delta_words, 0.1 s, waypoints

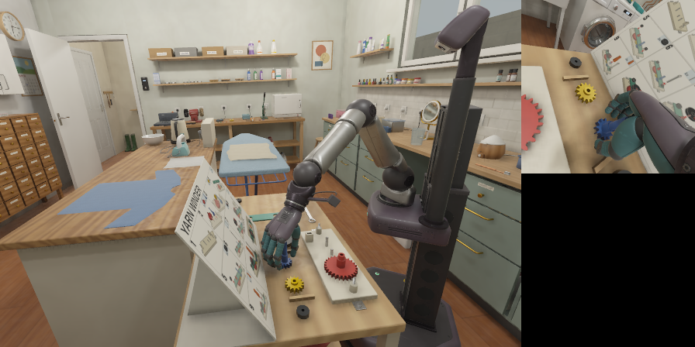R 50 446 558, 0 100 0, -70 0 -71, 50, tips 15 16 124, 21 81 125, 4 81 125, -12 82 122, -27 83 109. Base. Camera 469, -1 33 94, 100 4 0

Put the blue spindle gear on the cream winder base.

R down 7 tipaway 0 close 6t500501500i500498501m500499500r500500500l500500500
